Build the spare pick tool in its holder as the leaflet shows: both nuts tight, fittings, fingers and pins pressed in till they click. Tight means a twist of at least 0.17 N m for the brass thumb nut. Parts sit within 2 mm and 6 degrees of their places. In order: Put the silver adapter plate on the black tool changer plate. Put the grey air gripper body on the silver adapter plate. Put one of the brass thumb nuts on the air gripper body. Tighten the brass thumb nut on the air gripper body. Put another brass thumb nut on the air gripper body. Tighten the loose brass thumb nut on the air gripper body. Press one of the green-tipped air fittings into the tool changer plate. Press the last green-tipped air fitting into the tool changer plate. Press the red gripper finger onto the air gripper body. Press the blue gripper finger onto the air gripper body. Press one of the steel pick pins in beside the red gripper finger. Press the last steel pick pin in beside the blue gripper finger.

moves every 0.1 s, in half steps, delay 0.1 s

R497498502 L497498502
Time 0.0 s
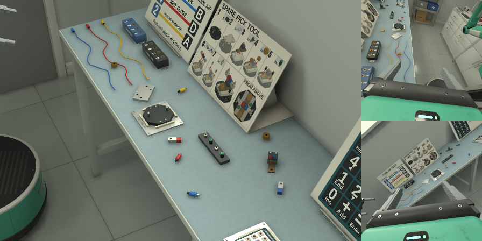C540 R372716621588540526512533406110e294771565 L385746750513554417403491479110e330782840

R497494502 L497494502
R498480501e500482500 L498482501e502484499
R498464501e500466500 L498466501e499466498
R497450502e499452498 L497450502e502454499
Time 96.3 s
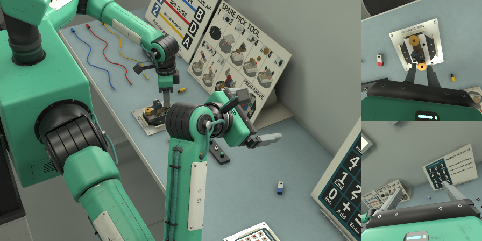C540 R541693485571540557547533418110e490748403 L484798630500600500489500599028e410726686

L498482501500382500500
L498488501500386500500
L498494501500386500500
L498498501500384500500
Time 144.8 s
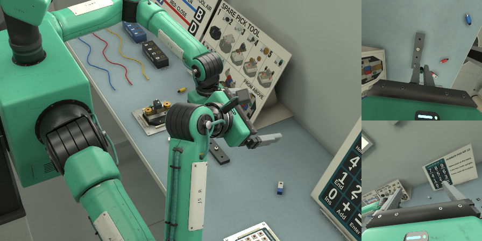C540 R541693485571540557547533418110e490748403 L512786590501600500411501454010e451717664

L427500577
L427500577500496500500e421492559
L427500580e412486560
L427502577500496500500
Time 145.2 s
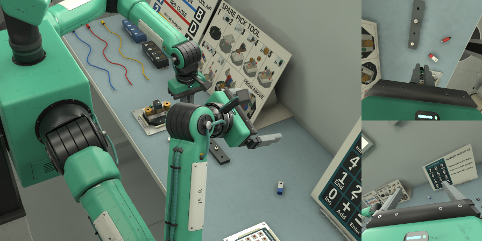C540 R541693485571540557547534418110e490748403 L497786606501600500412501452010e433715677

L435514567
L449528554501498502500
L466542537501498502500
L481548519
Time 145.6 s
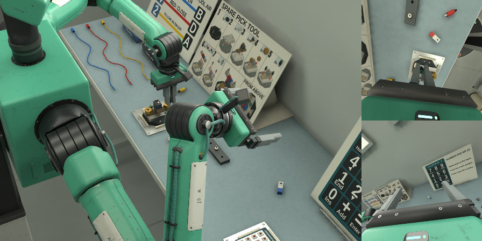C540 R540693485571540557547533418110e490748403 L485791620500600500413500450010e419718684

L492542507
L497530502
L498516501
L497510499
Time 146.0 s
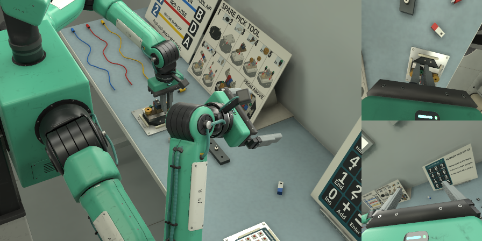C540 R541693485571540557547534418110e490748403 L484799621500600500413500450010e418721684

hold
hold
L498498501
hold
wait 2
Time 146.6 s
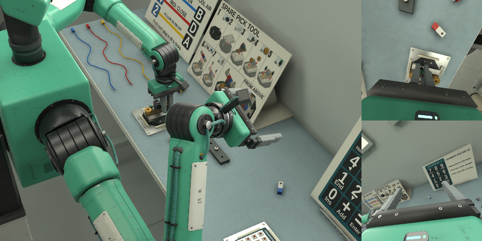C540 R541693485571540557547533418110e490748403 L484800621500600500413500450010e418722684

hold
L494502506
L492504510
L493504511499500498500
L494504509
L496504505
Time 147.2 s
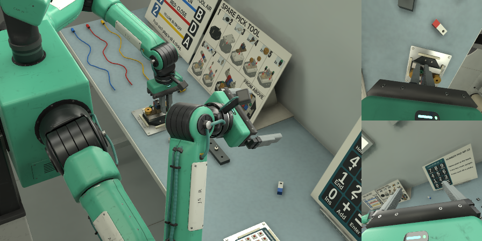C540 R541693485571540557547533418110e490748403 L483801623500600500413500450010e417722685

L497504502
L497504499
L497504499
L497506499
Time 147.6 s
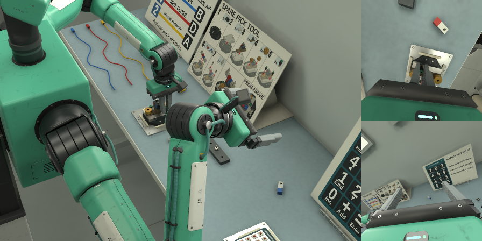C540 R541693485571540557547533418110e490748403 L483802623501600500413501450010e416722685

L498506501
hold
hold
hold
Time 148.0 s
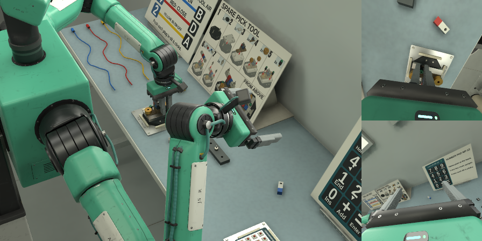C540 R541693485571540557547533418110e490748403 L483803623501600500413500450010e416723685

L497508499
L497516499
L497520499
L498524501
hold
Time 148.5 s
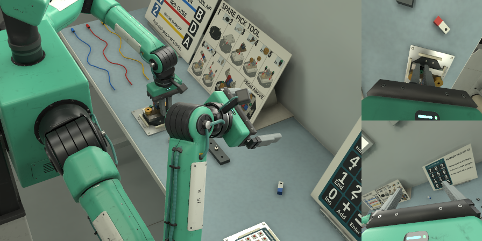C540 R540693485571540557547533418110e490748403 L483804623501600501413501450010e417724685

L498524501
hold
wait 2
L498514501
L498508501
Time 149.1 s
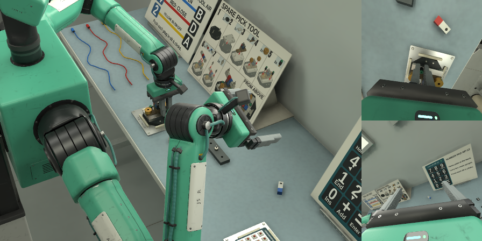C540 R540693485571540557547534418110e490748403 L483805623500600501413501450010e417724684

L498502501
L498496501
hold
hold
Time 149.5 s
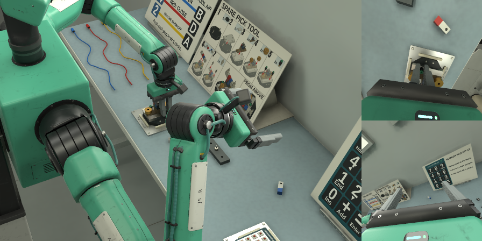C540 R541693485571540557547534418110e490748403 L483805623500600500413500450010e416724685

hold
hold
L498496501500500500510
L498496501500500500509
hold
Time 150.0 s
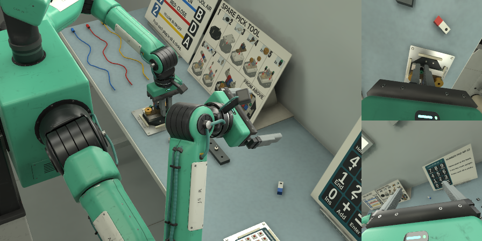C540 R541693485571540557547533418110e490748403 L483805623500600500413500450014e416724685

hold
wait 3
L498486497e506490499
L500470496e505478501
L500456496e503480501
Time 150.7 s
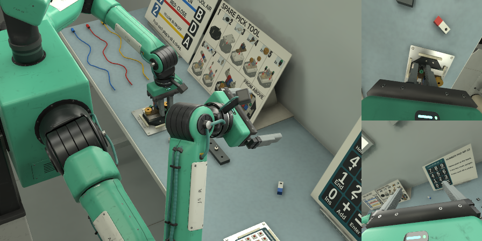C540 R541693485571540557547533418110e490748403 L483803623500600500413500450019e417721685

L498452497500498500500e498480504
L500450493500492500500
L504454484500482500511
L512468465500462500500
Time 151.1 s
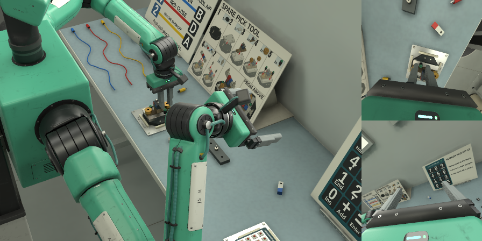C540 R541693485571540557547533418110e490748403 L483794622500600500415501448019e417718685

L517484450500444500500
L520492444500436500500
L519496442500436500500
L517502443500434500500e554512470
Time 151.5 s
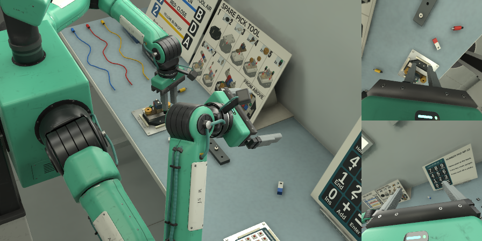C540 R541693485571540557547533418110e490748403 L487789612500600500439500421030e425718681

L518508445500434500500e553514468
L517522450500442500500e545522470
L515538456500450500500
L509550469499466498500
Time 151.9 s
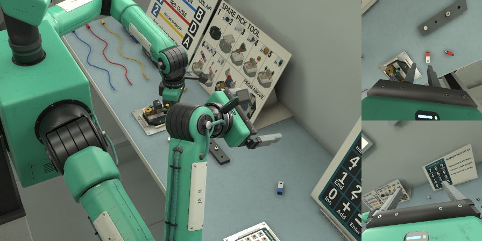C540 R541693485571540557547533418110e490748403 L492793599500600500486500401030e438724673

L502552485499482498500
L497542495
L497528499500498500500
L498518501
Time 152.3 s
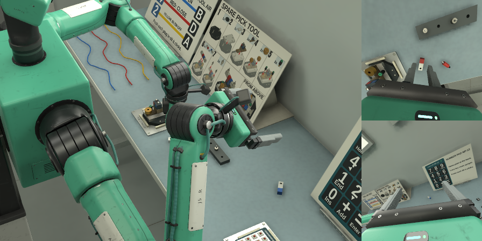C540 R541693485571540557547533418110e490748403 L493803596500600500498500400030e440730671

L498510501
hold
hold
hold
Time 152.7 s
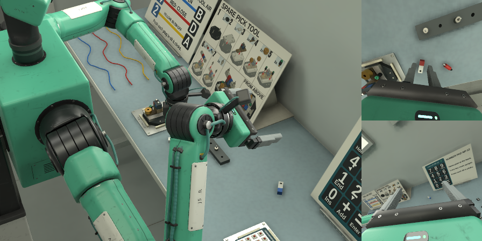C540 R541693485571540557547534418110e490748403 L493805596500600500498500400030e440730671

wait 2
L498512501
L500524500500498500500
L500530500
L498526501
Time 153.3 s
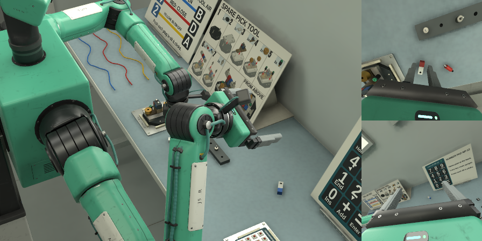C540 R541693485571540557547533418110e490748403 L493807596500600500499500400030e440732670

L496518500
L496510500
hold
L498500501
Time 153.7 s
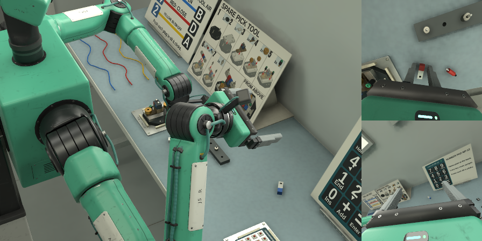C540 R541693485571540557547533418110e490748403 L493812596500600500499500400030e440735670

L498498501499500498470
L498498501
hold
hold
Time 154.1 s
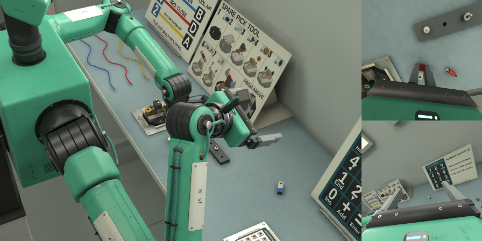C540 R541693485571540557547533418110e490748403 L493812596500600500499500400014e439735670

hold
hold
L498482501
L498462501
L497442502500502500500e504462507
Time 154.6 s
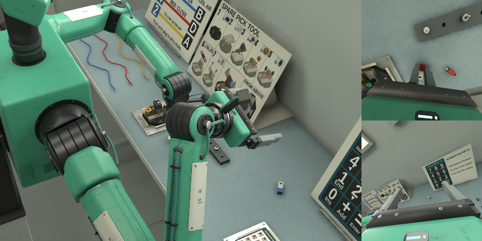C540 R541693485571540557547534418110e490748403 L493808596500600500499500400014e439733670

L493430504500504500500e501458509
L489424513500512500500e492456514
L483430526500522500500
L473446544500540500500
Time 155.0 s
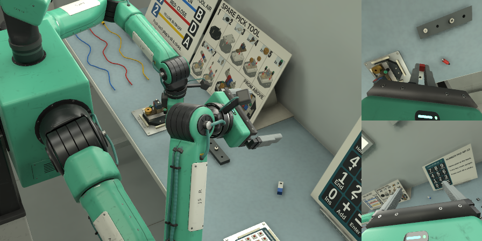C540 R541693485571540557547534418110e490748403 L492795598501600500493500400014e439726673

L464462559500556500500
L460482566501562502500
L460494569501564502500
L462498568500566500500
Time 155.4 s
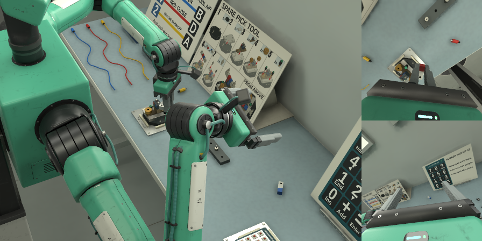C540 R541693485571540557547533418110e490748403 L484788612500600500448500414014e424718682

L460500566500564500500
L463502562500560500500e434482526
L466502556500554500500e443486518
L477502542500540500500
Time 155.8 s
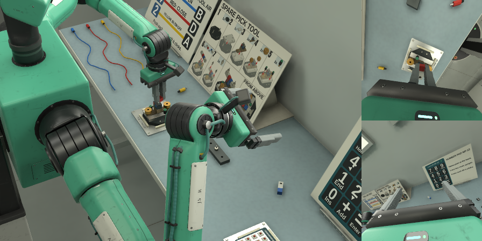C540 R541693485571540557547534418110e490748403 L477789625501600500416500445014e409715688

L483504526500524500500
L489508513501512502500
L494506506
L498504501500502500500
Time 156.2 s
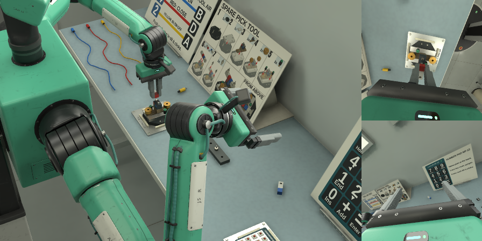C540 R541693485571540557547533418110e490748403 L474790629500600500411500455014e405715689

hold
hold
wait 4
L498502501499502498500
L498506501
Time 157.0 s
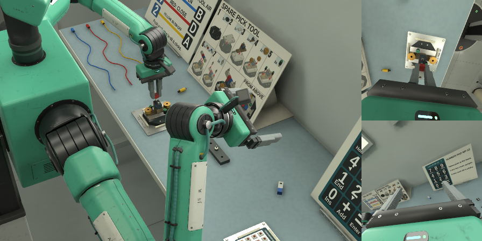C540 R541693485571540557547533418110e490748403 L475791629500600500410500456014e405716689

L498508501
L498506501
L498504501
L497504499
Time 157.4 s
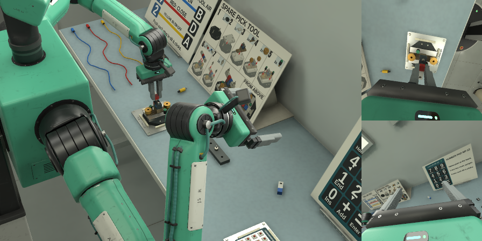C540 R541693485571540557547533418110e490748403 L475792629501600500410500457014e404717689

L497506499
L497506499
hold
L498504501
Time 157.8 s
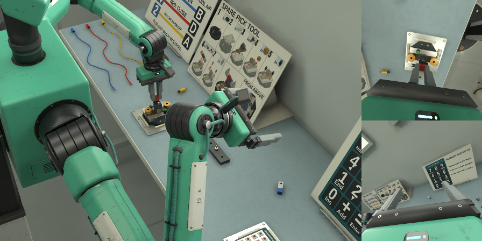C540 R540693485571540557547533418110e490748403 L475793629501600499410500457014e405717689

hold
hold
L498502501500502500500
L497500502
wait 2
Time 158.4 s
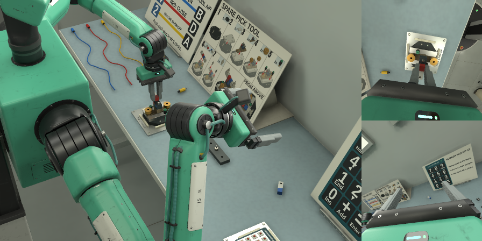C540 R541693485571540557547533418110e490748403 L475793630500600499409500457014e404717689

L497502499
hold
hold
hold
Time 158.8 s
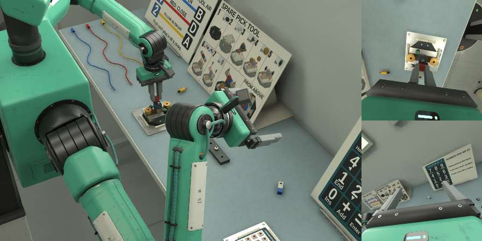C540 R541693485571540557547533418110e490748403 L475794629500600499409500457014e405717689

hold
L498506501
L498512501
L497516499
L498520501
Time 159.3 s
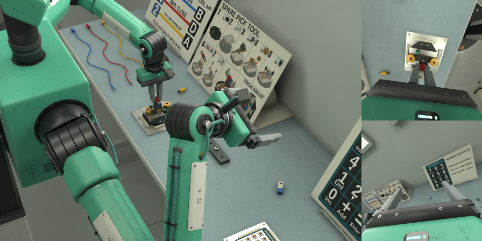C540 R540693485571540557547533418110e490748403 L475795629501600500409500457014e405718689

hold
hold
hold
hold
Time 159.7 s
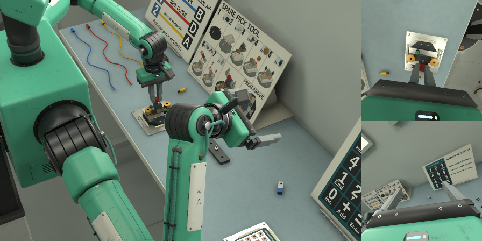C540 R540693484571540557547534418110e490748403 L475795629500600500410500457014e405718689

hold
L498512501
L498506501
L498502501
L498496501
hold
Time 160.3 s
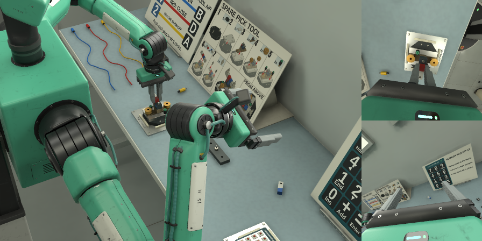C540 R541693485571540557547534418110e490748403 L475795629500600500410500457014e405718689

hold
hold
hold
L498496501500500500510
hold
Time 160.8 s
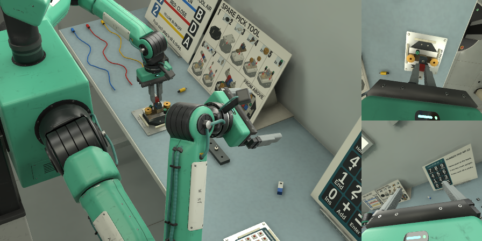C540 R541693485571540557547533418110e490748403 L475795629500600500410500457014e405718689

L497496499
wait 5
L497500499
hold
hold
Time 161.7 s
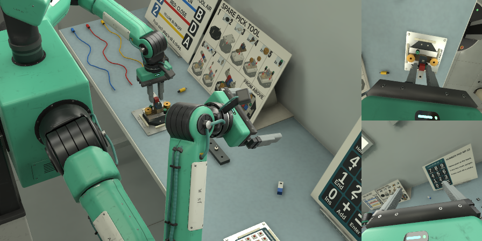C540 R541693485571540557547533418110e490748403 L475795629500600500410500457024e405718689

hold
L498484501
L502470496500498500506
L521466480500482500500
L541472463500462500500e560492483
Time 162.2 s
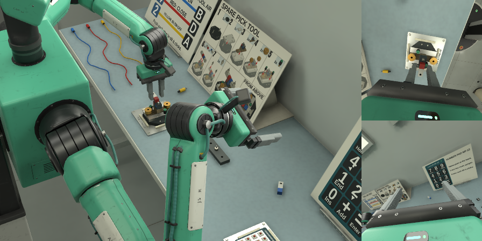C540 R540693485571540557547533418110e490748403 L476790628500600500412500453030e407716688

L560484452502446499500e580496475
L569494444500438500500e590504467
L570498441500434500500
L568496442500434500500
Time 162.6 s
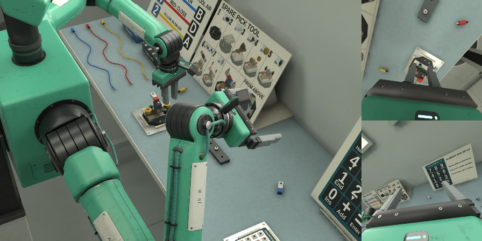C540 R541693485571540557547534418110e490748403 L491788616500600500440500420030e425717682

L567500441499432498500
L570498441501432497500
L570498441502434499500
L571498440500434500500
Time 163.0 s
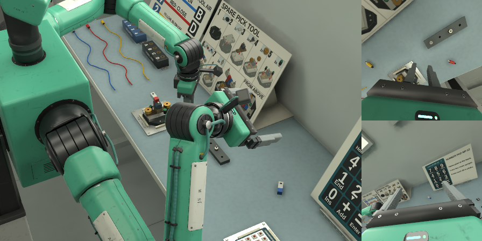C540 R541693485571540557547533418110e490748403 L504788605500600500480500402030e438719674

L573498439499434498500
L573498439499434498500
L570498441500434500500
L570500441502432499500e560502429
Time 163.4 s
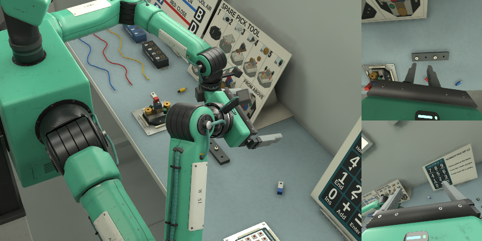C540 R541693485571540557547533418110e490748403 L522788590499600500535500406030e457722657

L570500441502432499500
L568498442501434497500
L568498442499434498500
L569500444499434498500
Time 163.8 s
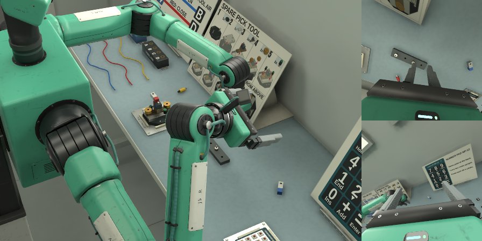C540 R541693485571540557547533418110e490748403 L538788577500600500576500435030e468723640

L567508445502436499500
L560518449502442499500
L544534461501458497500
L527548479499474498500
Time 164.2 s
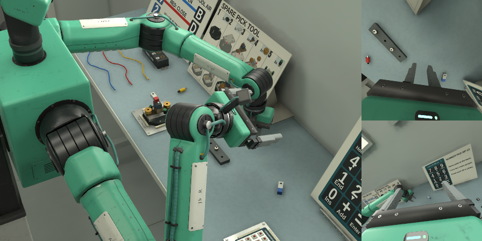C540 R541693484571540557547534418110e490748403 L551792566499600500596501471030e476726622

L510552494499488498500
L503542501
L498524501
hold
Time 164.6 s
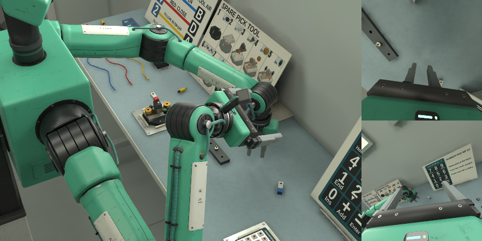C540 R541693485571540557547533418110e490748403 L553801565500600500597500476030e476731618

hold
hold
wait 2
L497496502
hold
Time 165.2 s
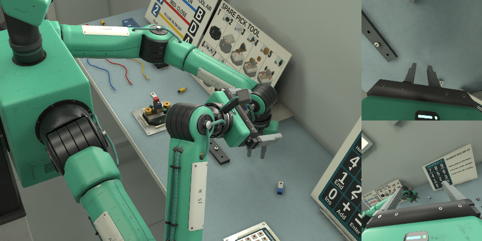C540 R541693485571540557547534418110e490748403 L553801565500600500597500476030e476731619

L497496502
hold
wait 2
B500496500
B500486500
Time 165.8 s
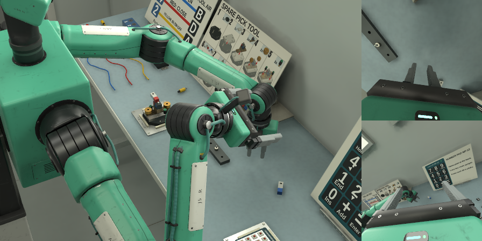C540 R541693485571540557547533418110e490748403 L553801565500600500597500476030e476731618

B501472500
B501460500
B501452500
B501449500
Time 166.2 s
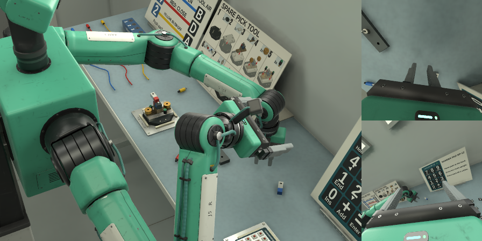C540 R548693471571540557547533418110e498748389 L560801551500600500597500476030e484731604

B502451501
B501459501
B501472500
B500487500
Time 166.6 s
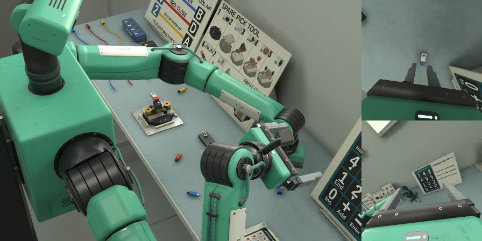C540 R557694455571540558547534418110e505748376 L569801537500600500597500476030e491731592

hold
hold
hold
hold
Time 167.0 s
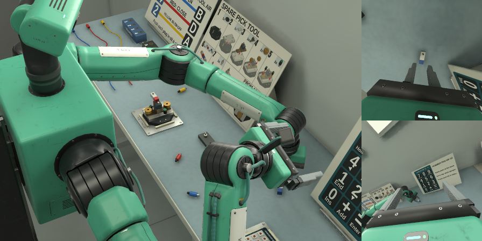C540 R556693456571540557547533418110e507747373 L568801537500600499597500476030e492731590

hold
hold
hold
hold
